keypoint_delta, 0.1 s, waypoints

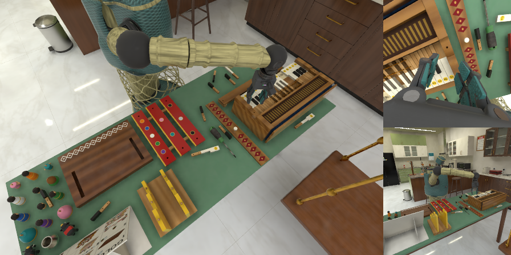R 292 695 548, 0 100 0, -100 0 6, 48. Base. Camera 890, -1 87 49, 100 1 0

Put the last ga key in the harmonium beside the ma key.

R455507453497501486503500517 B500500499
